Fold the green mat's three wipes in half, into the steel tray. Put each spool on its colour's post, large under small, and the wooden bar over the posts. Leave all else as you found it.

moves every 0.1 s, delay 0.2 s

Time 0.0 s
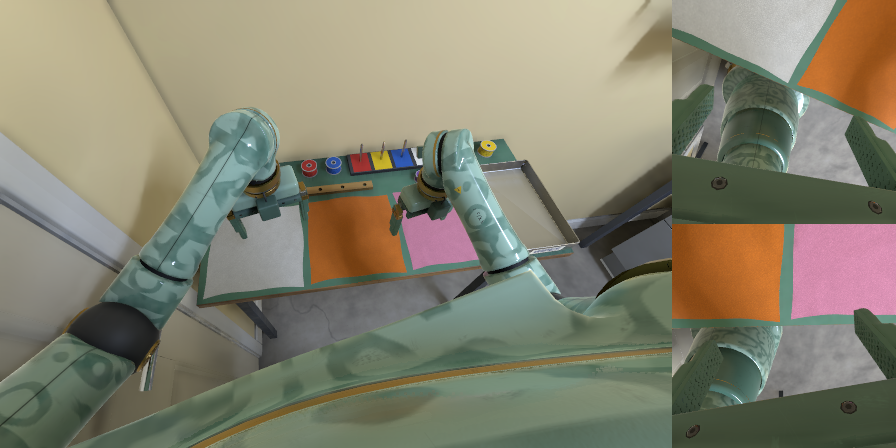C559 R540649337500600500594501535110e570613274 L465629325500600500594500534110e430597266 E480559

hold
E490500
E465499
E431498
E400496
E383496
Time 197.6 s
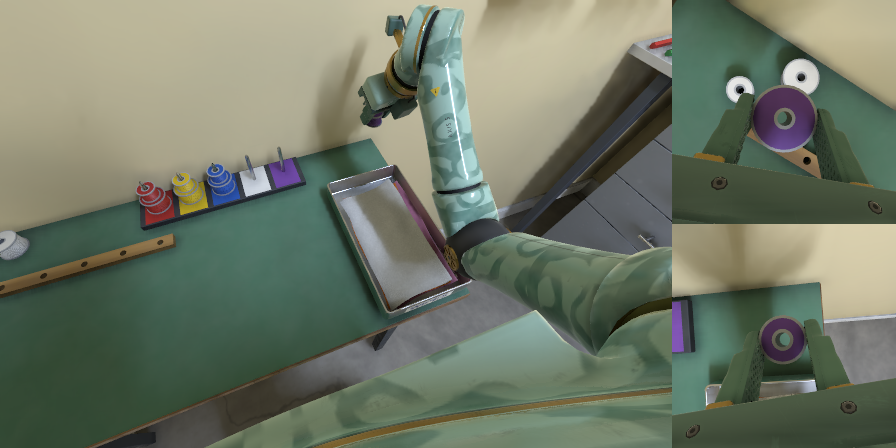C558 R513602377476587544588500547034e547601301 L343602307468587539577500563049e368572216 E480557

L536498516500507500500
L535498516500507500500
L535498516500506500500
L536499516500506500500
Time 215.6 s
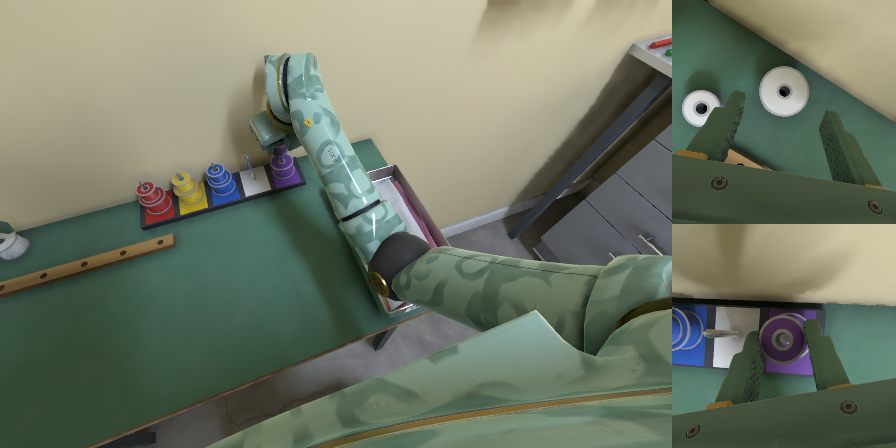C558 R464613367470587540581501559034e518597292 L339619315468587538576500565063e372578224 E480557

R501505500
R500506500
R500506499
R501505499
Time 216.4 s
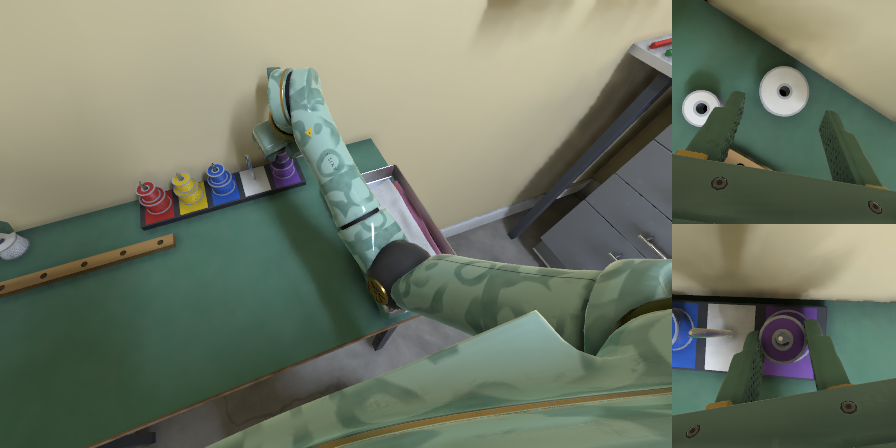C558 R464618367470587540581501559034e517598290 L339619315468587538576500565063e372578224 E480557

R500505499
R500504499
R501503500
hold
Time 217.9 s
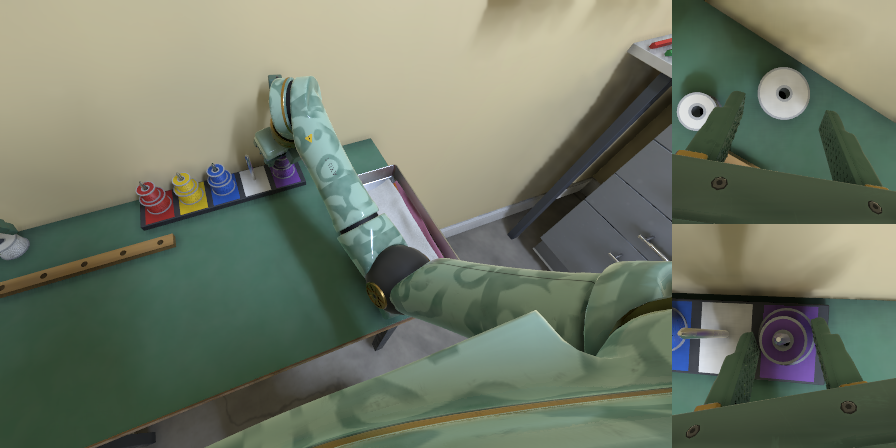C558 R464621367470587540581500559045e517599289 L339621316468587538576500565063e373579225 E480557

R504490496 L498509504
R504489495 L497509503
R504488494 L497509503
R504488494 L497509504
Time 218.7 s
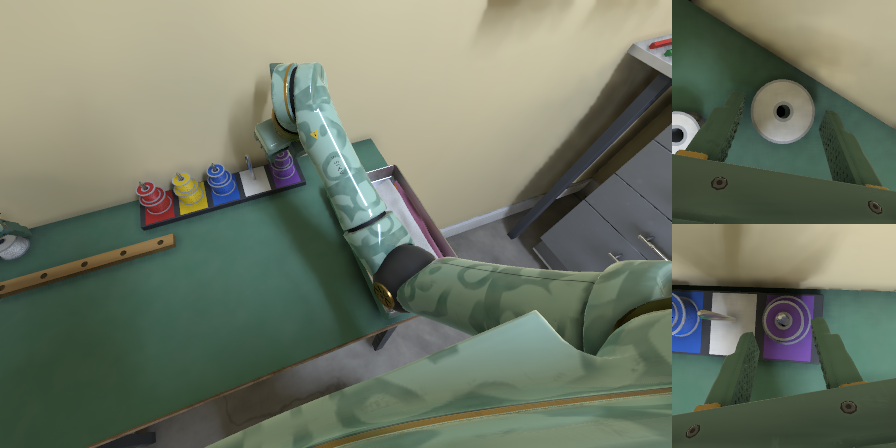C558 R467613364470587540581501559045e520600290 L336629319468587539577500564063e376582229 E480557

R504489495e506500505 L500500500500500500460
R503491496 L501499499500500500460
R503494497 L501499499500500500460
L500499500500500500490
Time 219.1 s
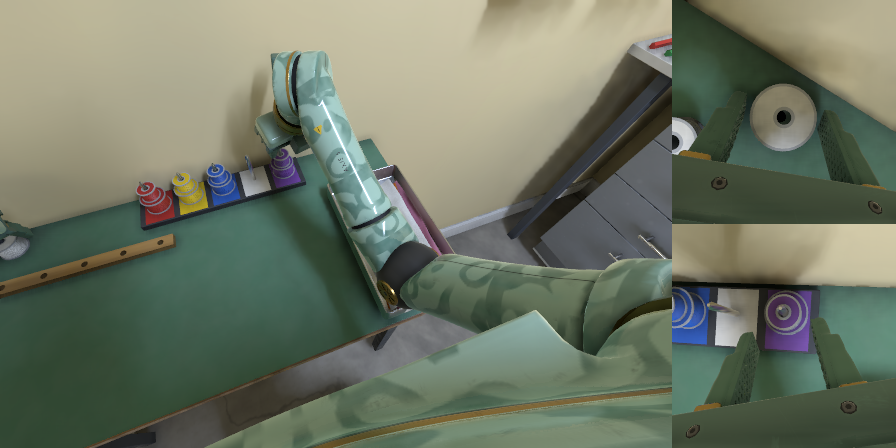C557 R468608361470587540581500559045e522600292 L335631320468587539577500564048e376582230 E480557

L500499500500500500490
R500499500 L500499500500500500490
hold
R500499499
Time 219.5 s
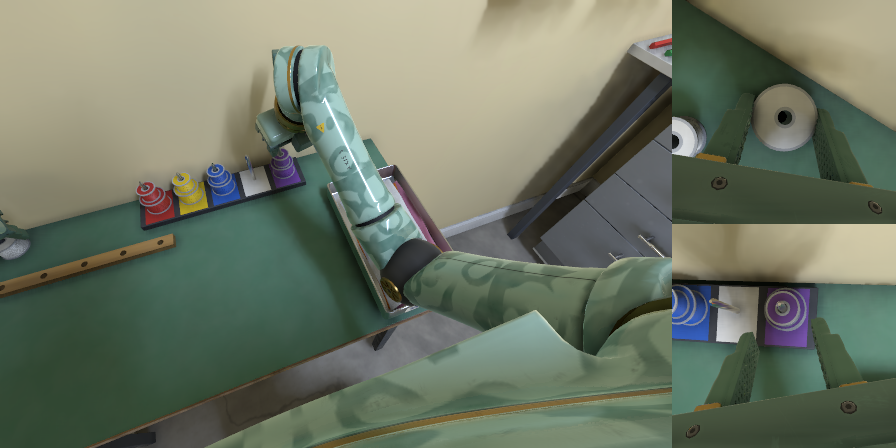C558 R469607361470587540581500559045e522600292 L336631320468587539577500564048e376582230 E480557

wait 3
R502499500 L501495499
R503499500 L501491499
R505498501 L502487499
R506498501500501500500 L502484499
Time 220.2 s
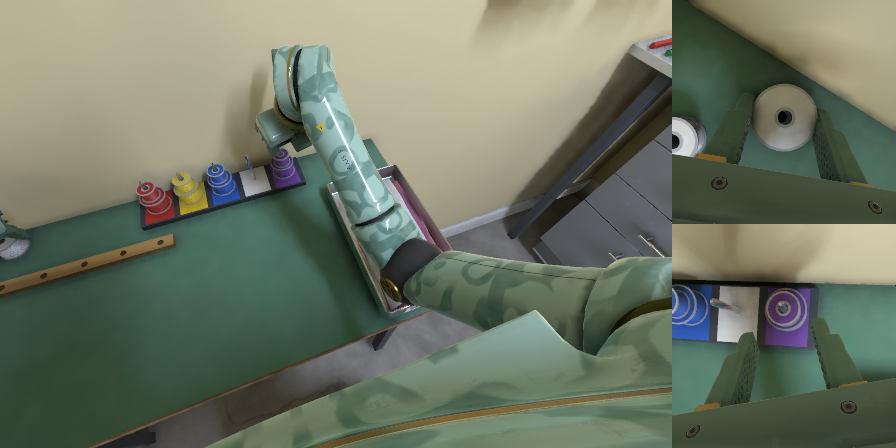C558 R469607361470587540581500559045e523600292 L336629320468587539577500564048e376581230 E480557

R507498501 L503480499
R508498501500502500503 L504477498500501501500
R510497501 L508476499500502501500
R511497502501502500500 L513476500500502500500
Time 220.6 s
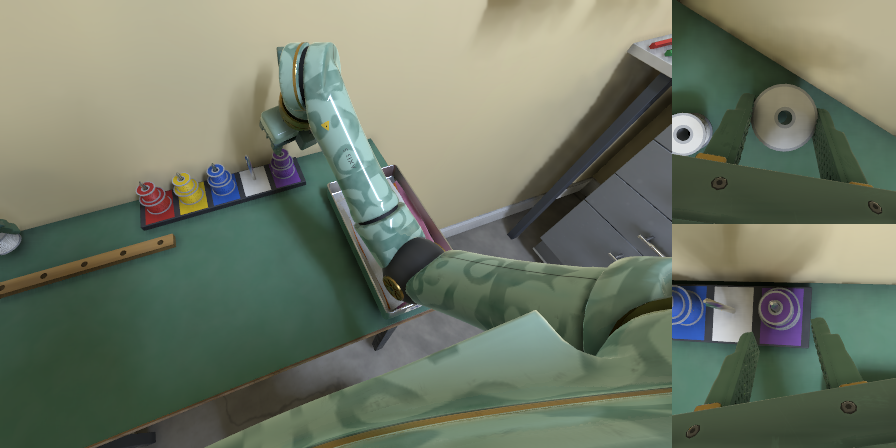C558 R471606361471587540581500558045e523600293 L336624319468587539577500564048e375580229 E480557

R512497502500502500500 L521476501500503499500
R513496502500502500500e510501505 L526477502500504500500
R513495502500502500500e511501506 L530477502500505500500
R514496502500502500503 L532478503500505500500
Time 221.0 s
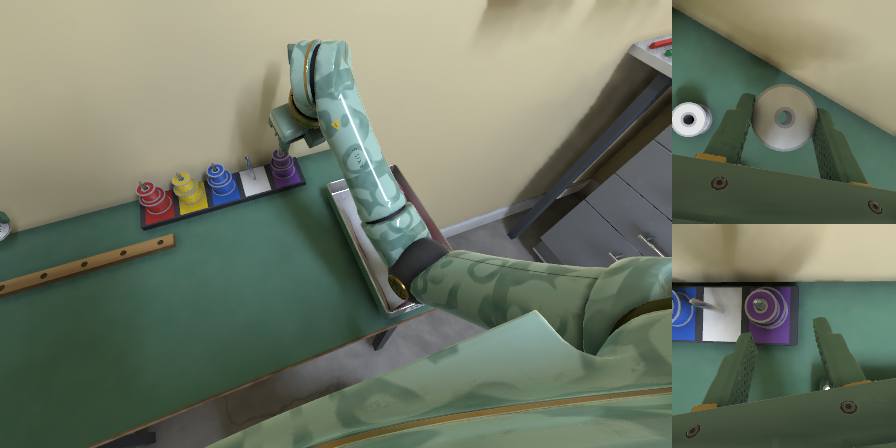C558 R476605362472587541583500556048e526601293 L342614319469586540579500561048e373578227 E480557

R514496502500502500500 L533479504500506500500
R514497503500503500500 L533482505499506499500
R513497503 L534487508499506499500
R513496502500502500503 L535492512500506500500
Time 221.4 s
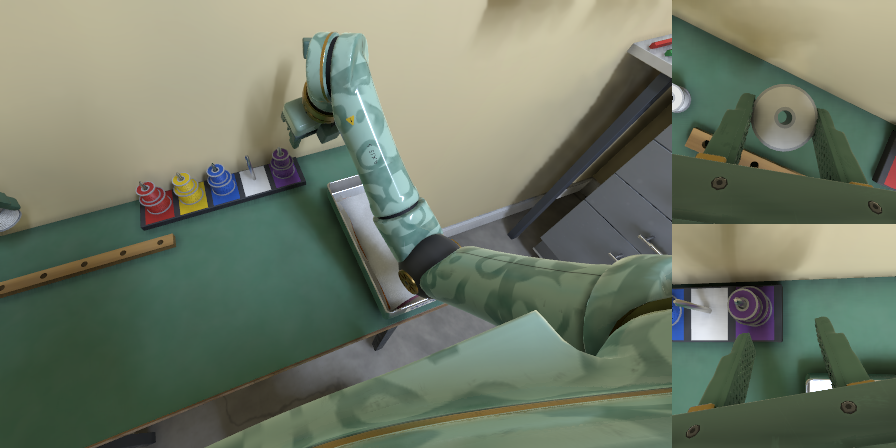C558 R482603363473587542585500553051e530601295 L356604321472586542584500554048e372576229 E480557

R514496502500502500500 L536496514500506500500
R514496502500503500500 L537498514500506500500
R513496502e511499505 L537498515500507500500
R513496502500502499500 L537499515500507499500
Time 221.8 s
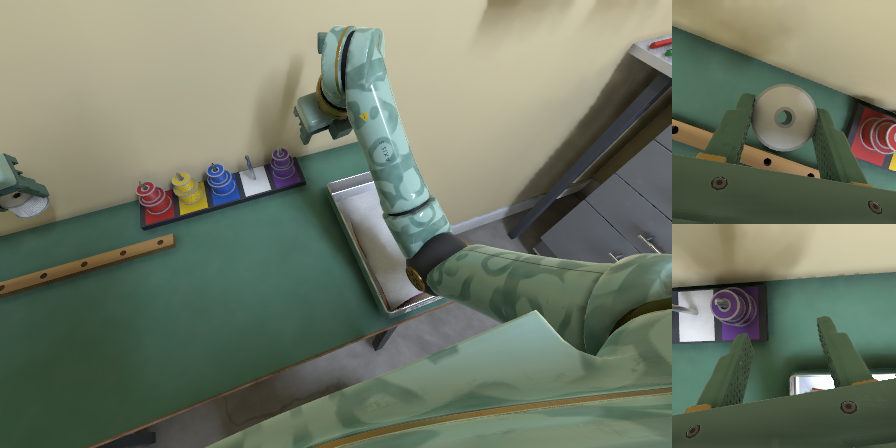C558 R487602364474587543586500551054e533602296 L369601325475586544588501548048e374577233 E480557

R513496503500502500500 L536498515501507499500
R514497503500502500503 L536499514501506500500
R514497502500502500500 L536498514500506500500
R514496502500503500500 L536498514500507500500
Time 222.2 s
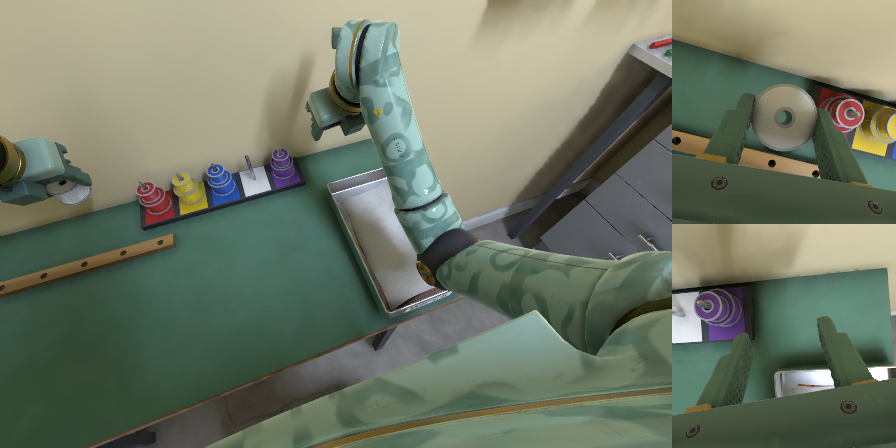C558 R492601366476587544588500548054e537601298 L384601332480587546592500539048e379579241 E480557

R513496502500503500500 L537498514500507500500
R513496502500502500503 L536498514500506500500
R513496502500502500500 L536498514500506500500
R514496502500502500500e512499504 L535498514501507500500
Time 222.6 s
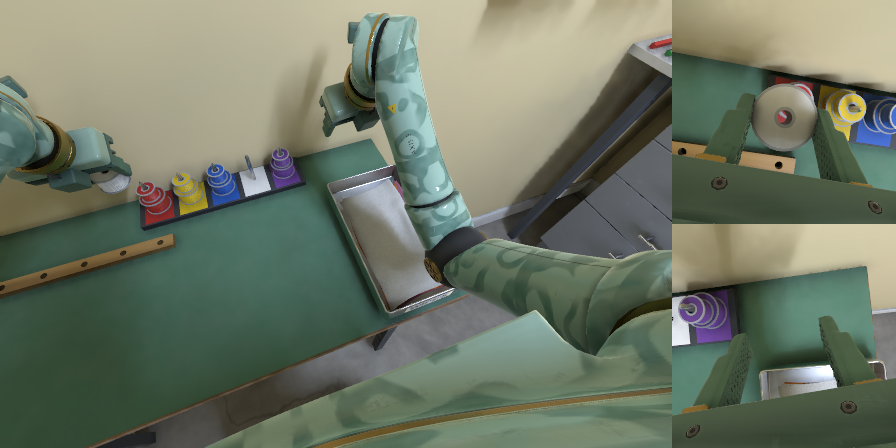C558 R498600367478587545590500544060e541601299 L401600339485587548596500530048e386580251 E480557

R513496502500502500500e512499504 L536498514501507500500
R513496502500502500500e510499503 L536499514500506500500
R514496503500502500500e509499503 L536499515500506500500
R514496502500502500503e509499503 L535498515501506500500
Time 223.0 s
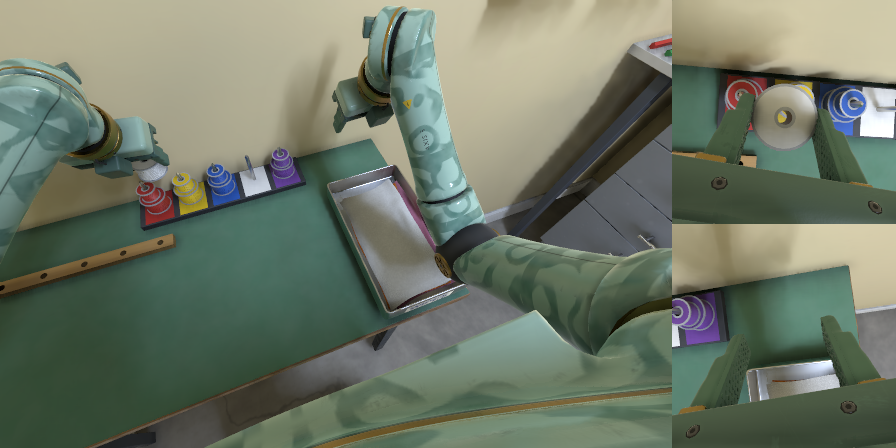C558 R503598368479587545591500542060e544601300 L414600344489586549598500521048e391581257 E480557

R513496502500503500500e509499502 L535499516501506499500
R513496502501503500503 L533499517500505500500
R512497502 L530499517500504500500
R511498502500502500500 L528499516500504500500
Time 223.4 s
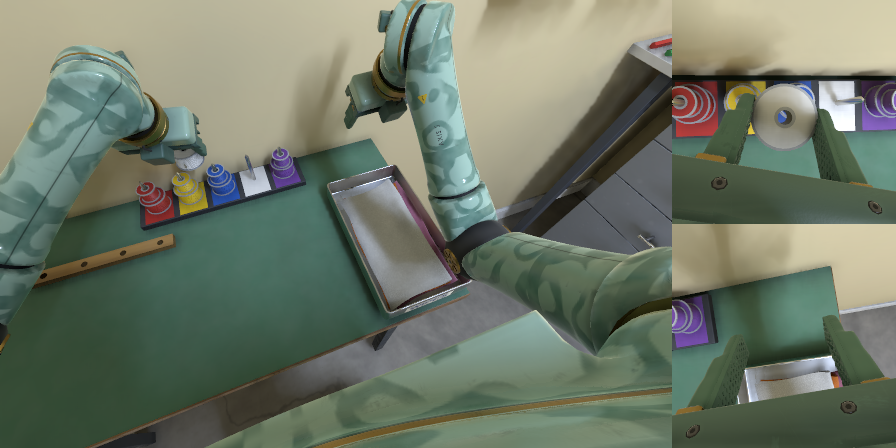C558 R510597369481587546592500538065e549601301 L430600352494586550599500512048e403579267 E480557

R510497501 L524499514501504500500
R509497501 L522500512501503500500
R508497501500501499500 L518499510501502500500
R506498501 L515499509500502500500
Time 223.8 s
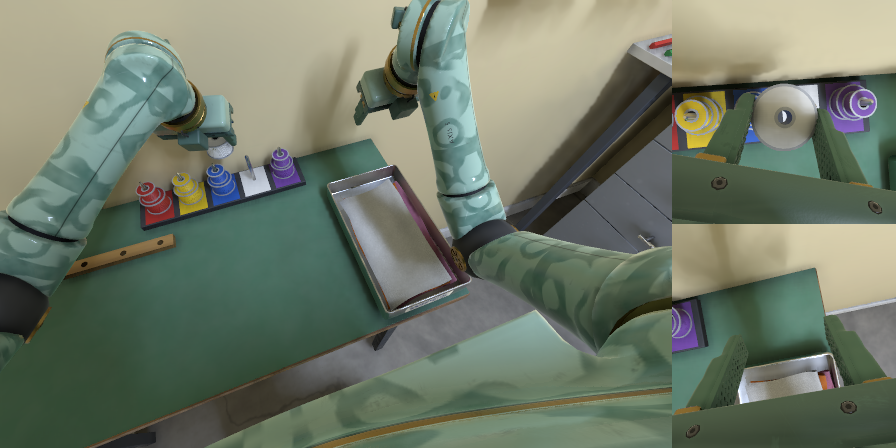C558 R514596370482586547593500536065e550600302 L441601358496587550600500507048e409578272 E480557

R504498500500501500500 L512499506
R504499500 L509499505500501500500
hold
L502499500
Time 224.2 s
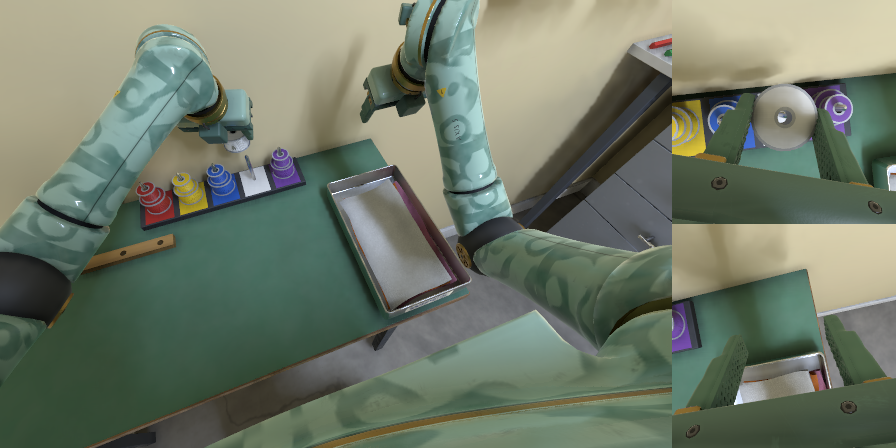C558 R516595371483587547594500535065e552600302 L448601362497587550600500504048e415576276 E480557

hold
hold
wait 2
L500502500
L499505500500499500500
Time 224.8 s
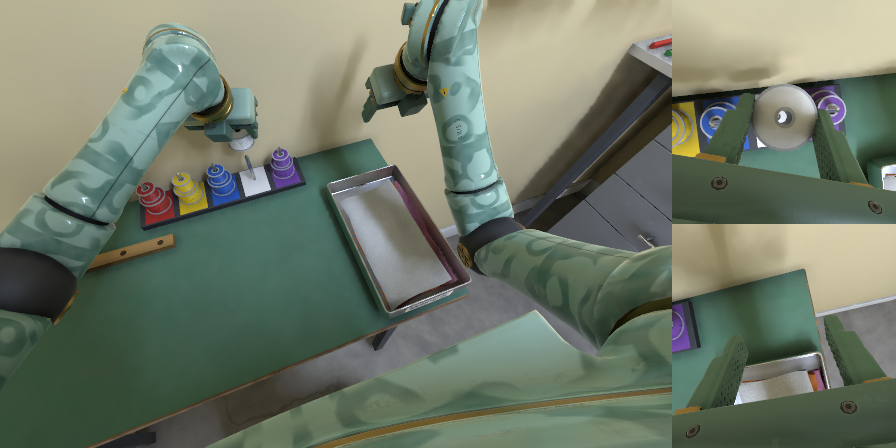C558 R517595371483587547594500535065e552600302 L449601363498587550600500504048e416576276 E480557

L500508500500498500500
L500509500
L500510499500499499500
L500510499500499499500
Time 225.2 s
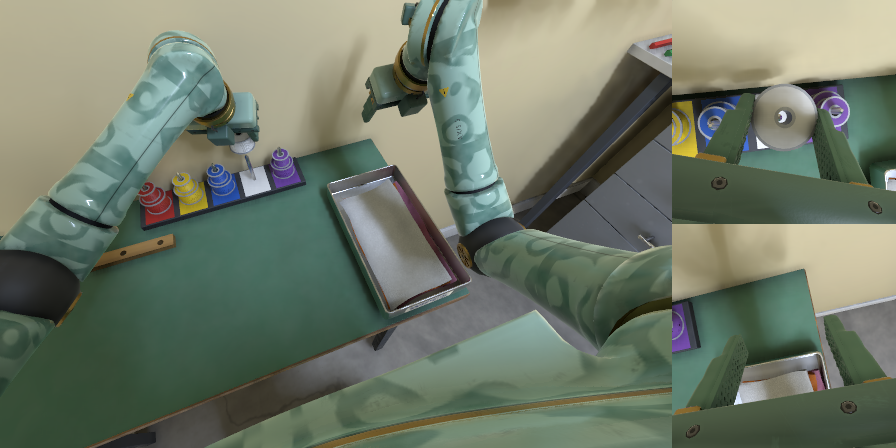C558 R517595371483587547594500535065e552600302 L448604363497587550600500506048e416577275 E480557

L500509499
L500507500
hold
L500501499
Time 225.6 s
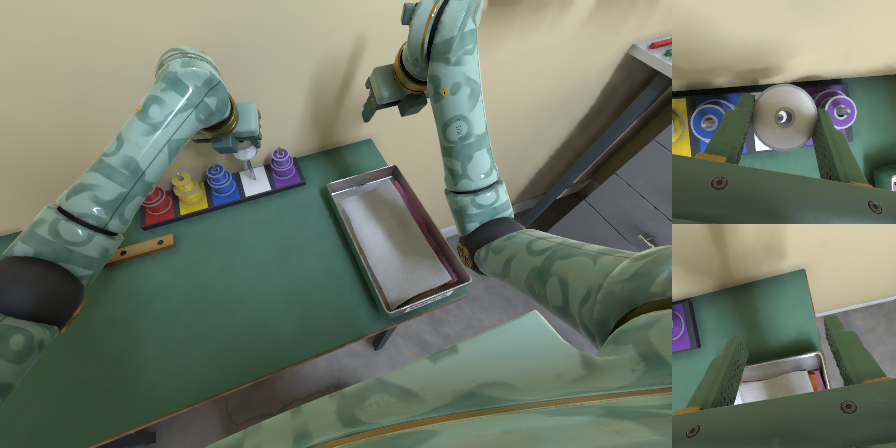C558 R517595371483587547594500535065e552600302 L448608363497587550600499507048e416578275 E480557

hold
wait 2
L501500500
L501502500500499501500
L501504500
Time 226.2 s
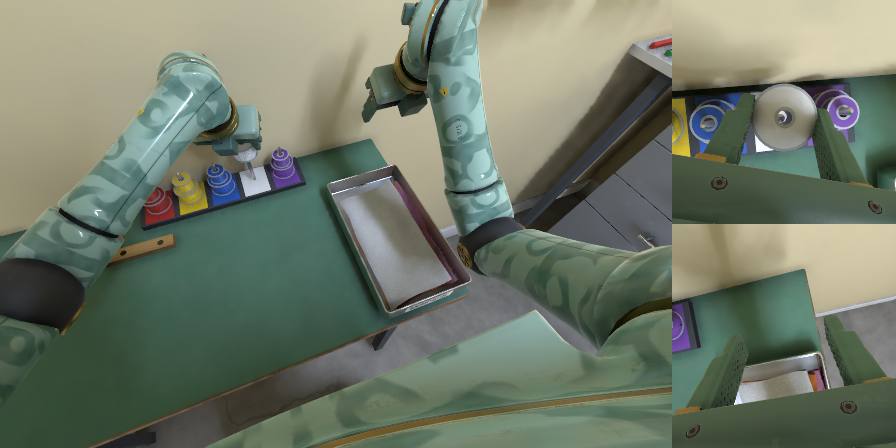C558 R517595371483587547594500535065e552600302 L448608363497587550600499507048e416579274 E480557

L500505499
L500505499
L500505499
L500505500
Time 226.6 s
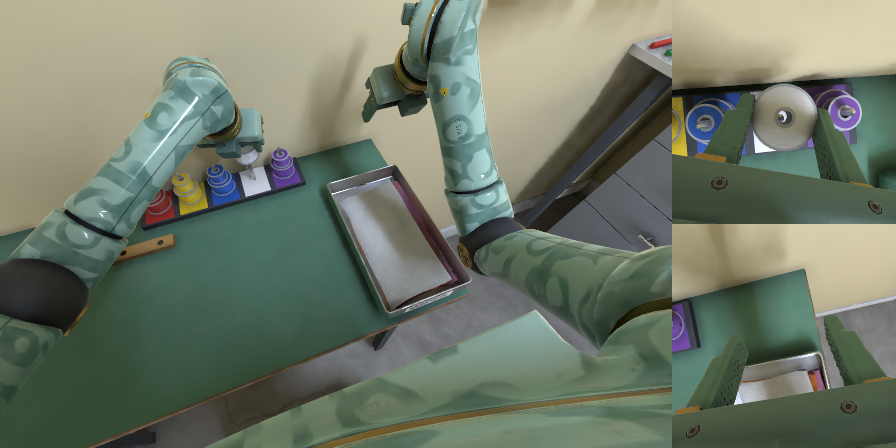C557 R517595371483586547594500535065e552600302 L448611363496587550600500508048e417579274 E480557

L500505500
L500505500501500500500
L500505500
L500505500
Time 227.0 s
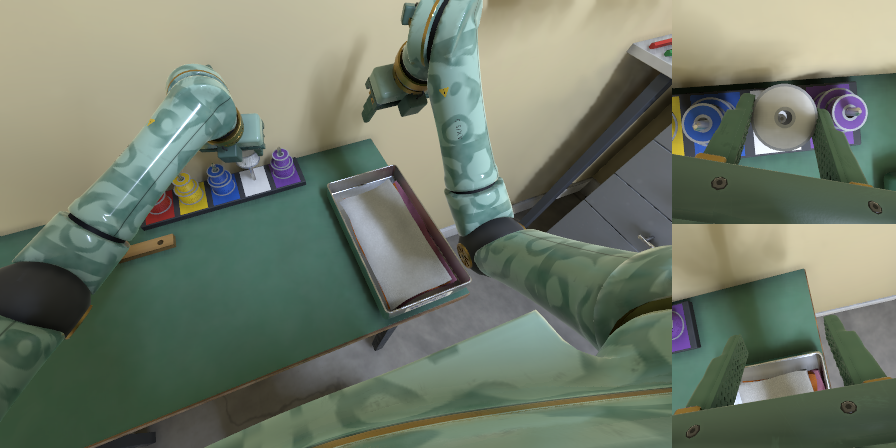C557 R517595371483586547594500535065e552600302 L449613363496587550600500508048e417580274 E480557

L500505500
L500506500
L500506500
L500506500
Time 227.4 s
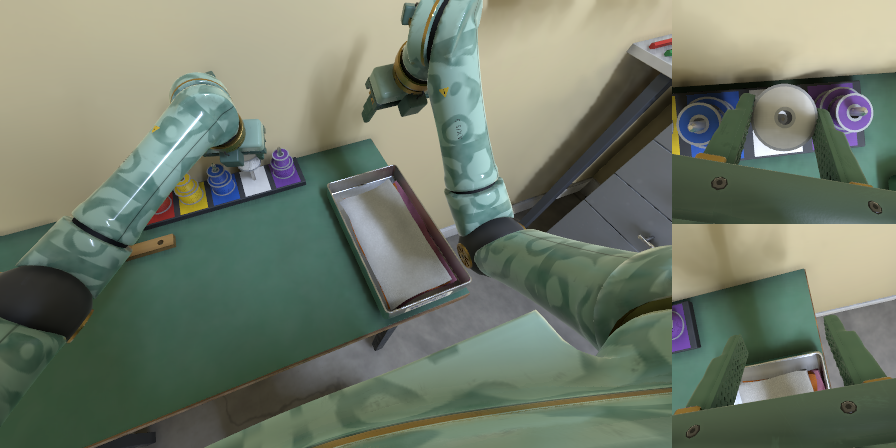C557 R517595371483586547594500535065e552600302 L449616363496586550600500508048e417581273 E480557

L500505500
L500505500
L500505500
L500505500
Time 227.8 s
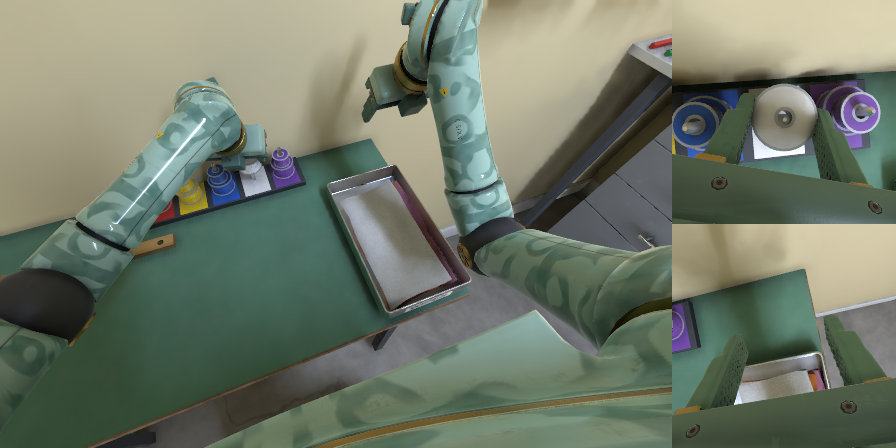C557 R517595371483586547594500535065e552600302 L448618363496586550600500508048e417582273 E480557

L501505500
L500505500
L500506500
L500506500
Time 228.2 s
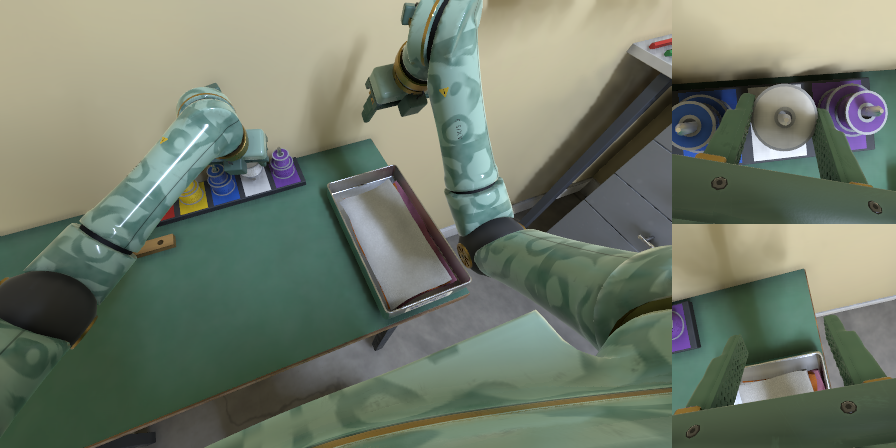C557 R517595371483586547594500535065e552600302 L449621363496586550600500508048e418583272 E480557

L500505500
L500505500
L500506500
L500506500
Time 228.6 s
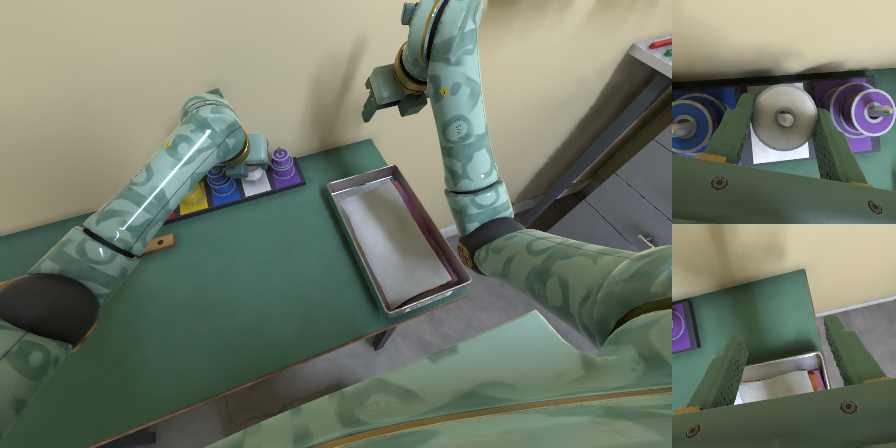C557 R517595371483586547594500535065e552600302 L449623363496586550600500508048e418583272 E480557

L500505500
L500505500
L500505500
L500504500
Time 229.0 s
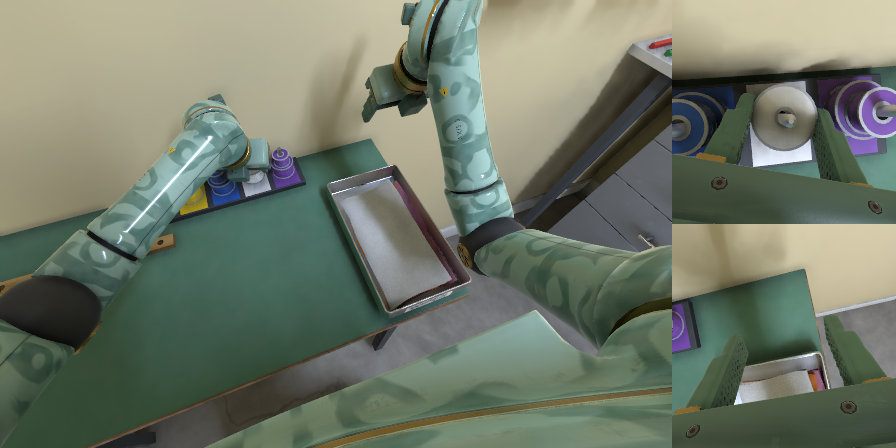C557 R517595371483586547594500535065e552600302 L449625363496586550600500508048e418584271 E480557

hold
hold
hold
L500499500500500500510
L500499500500500500506
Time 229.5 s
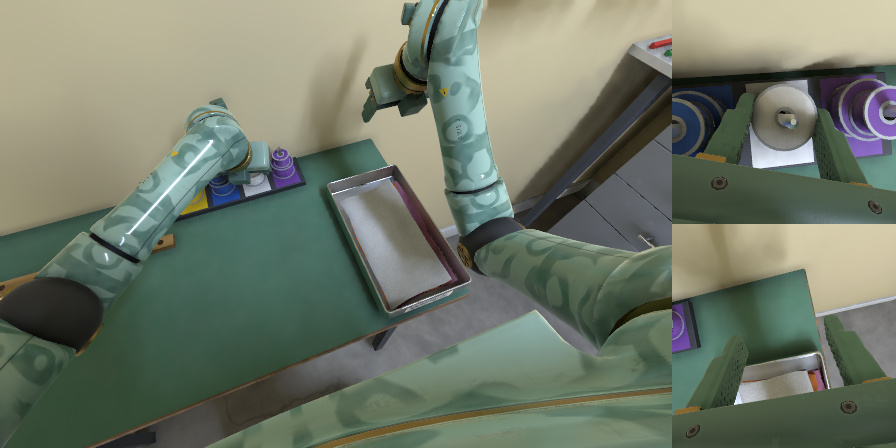C558 R517595371483586547594500535065e552600302 L448627363496586550600500508048e419585271 E480557

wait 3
L500500499
L500499499
L500496497
L501492495
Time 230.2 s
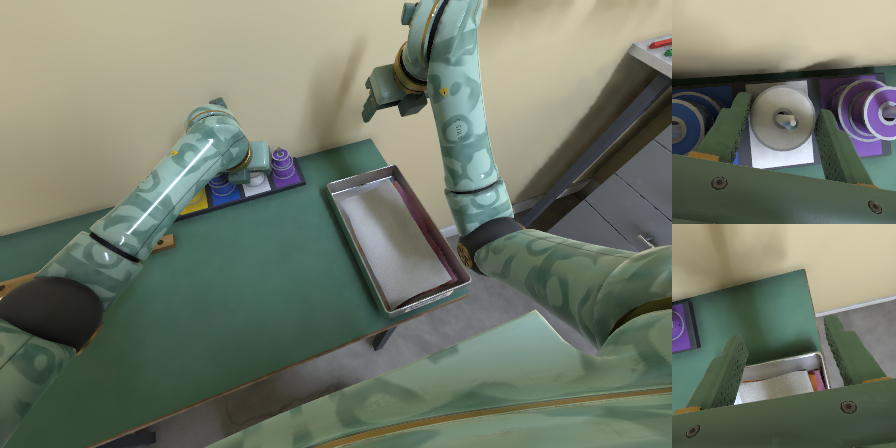C558 R517595371483587547594500535065e552600302 L448627363496587550600500508054e419585271 E480557

L501490494
L501487493
L500485491
L500483490
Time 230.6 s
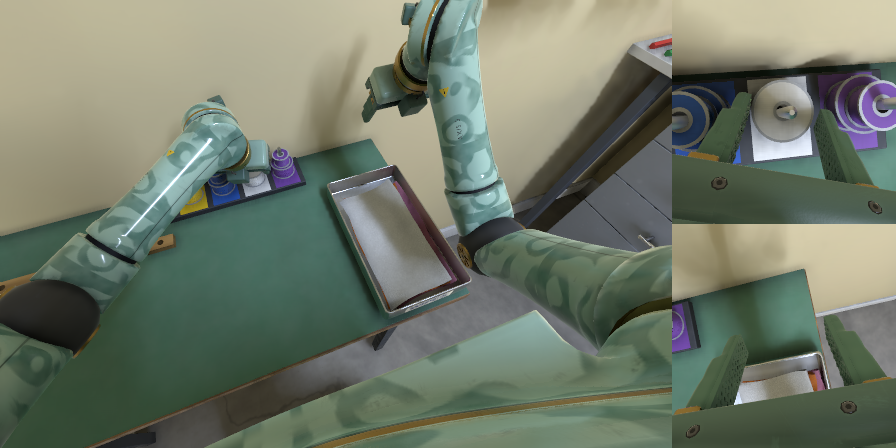C558 R517595371483587547594500535065e552600302 L449624362496586550600500508054e418585270 E480557

L501481489
L501479487
L500477486
L495479485e488498497
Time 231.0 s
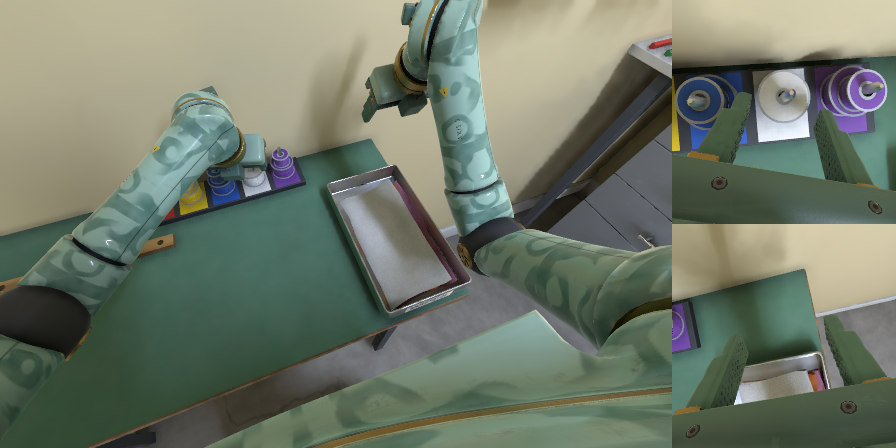C558 R517595371483587547594500535065e552600302 L449616357496586550600500508054e414585269 E480557

L487484484500498500500
L479490483500496500500
L472496483499495500500
L468499483499495500497
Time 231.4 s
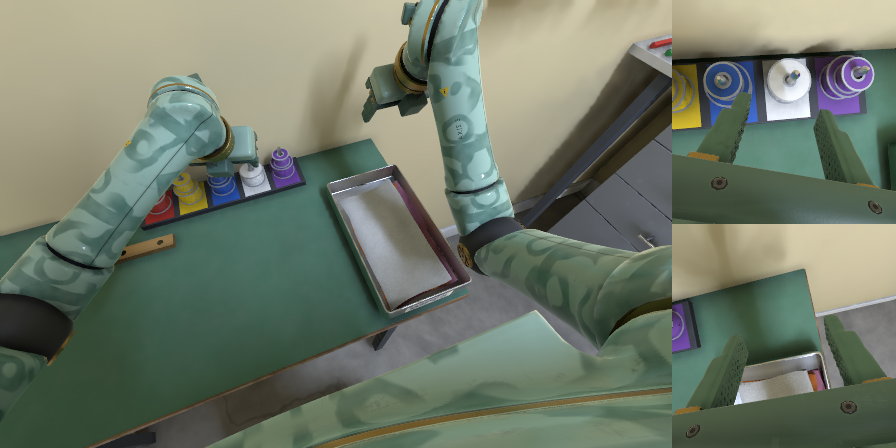C558 R517595371483587547594500535065e552600302 L447609351495586551600500508054e410585267 E480557

L467501484499495500500
L467500484500494500500
L467500484500494500500
L467500483500495500500
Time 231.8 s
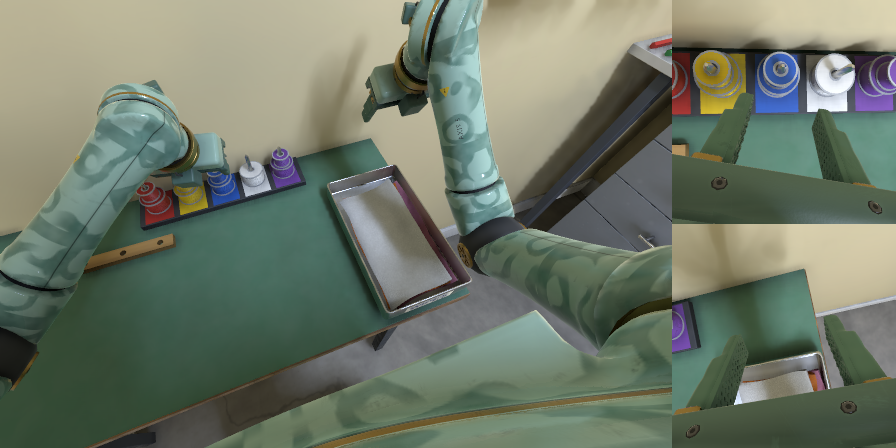C558 R517595371483586547594500535065e553600302 L434608344492586550599500515051e402587261 E480557

L468501484499495500500
L467500484499495500497
L467500484500494500500
L468500484500494500500
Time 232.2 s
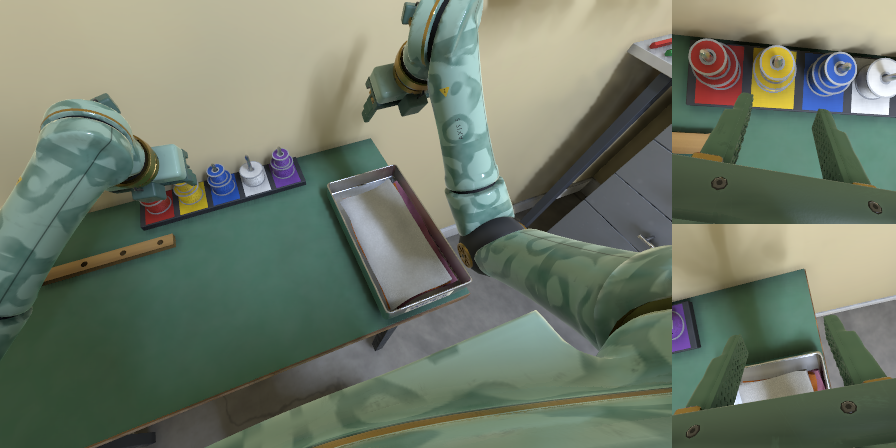C557 R517595371483586547594500535065e553600302 L421608338488586549597500523051e393587253 E480557

L468500483500495500500
L467500483500495500500
L467500483500495500500
L467500483499494500500
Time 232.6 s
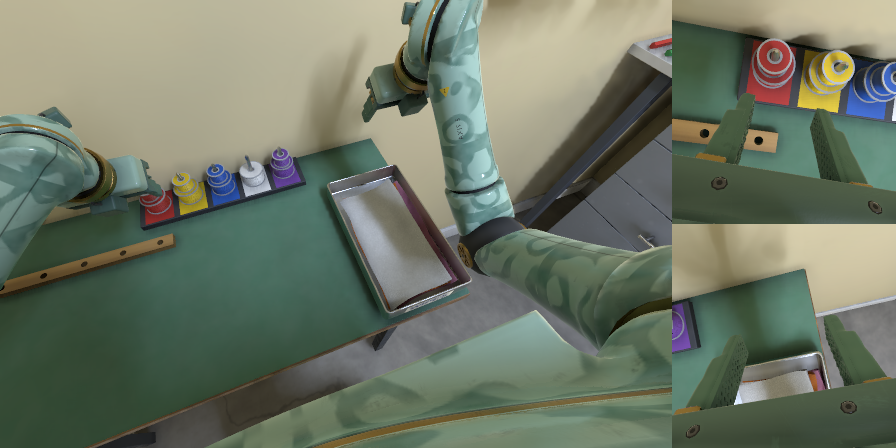C558 R517595371483587547594500535065e553600302 L405608330485586548595500531048e384586241 E480557

L467500484500494500500
L468501484500495500497
L467500483500495500500
L467500483499495500500
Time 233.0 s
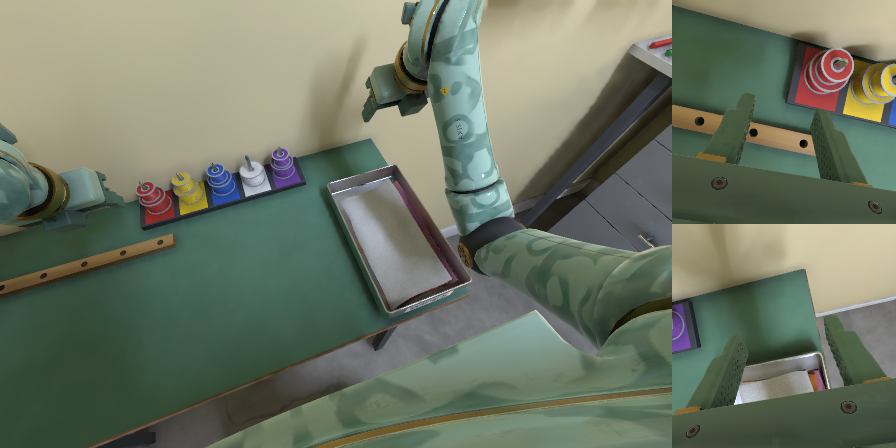C558 R517595371483586547594500535065e553600302 L393608324481587546592499538048e379584234 E480557

L468501484500494500500
L467502483500494501500
L467502482500494501500
L468502482500494500500
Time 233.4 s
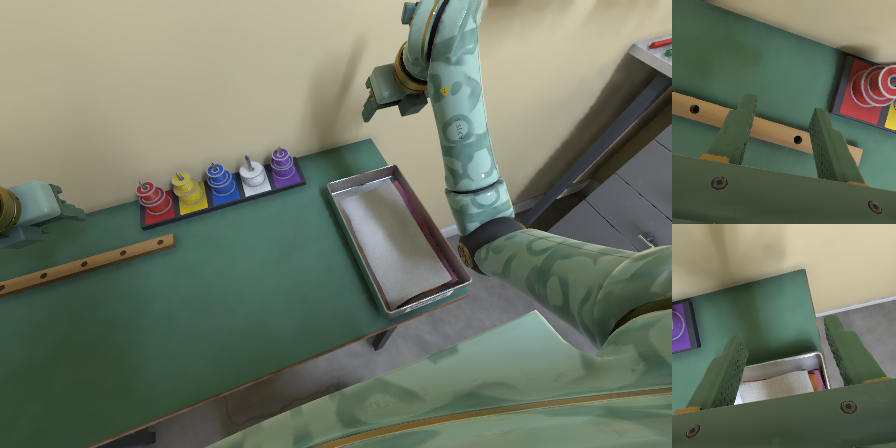C558 R517595371483586547594500535065e553600302 L378609316477587545589499546045e373580223 E480557

L468502483500494500500
L468502483500494500500
L468502483500493500500
L468503482500493500500
